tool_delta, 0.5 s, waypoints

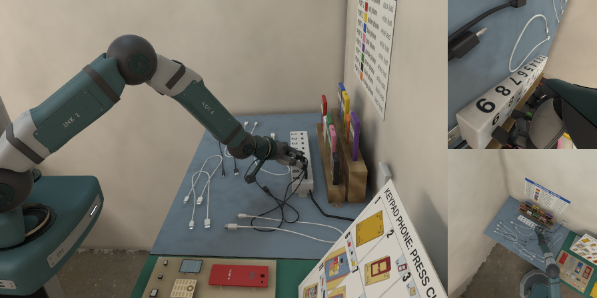R 187 548 905, 87 46 -18, 13 13 98, 3, tips 17 34 106, 18 58 109, 7 45 62. Base. Camera 606, -5 46 89, 99 11 0

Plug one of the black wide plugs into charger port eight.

R504497503499494505497t503511494i503485492m500500500 B500500500
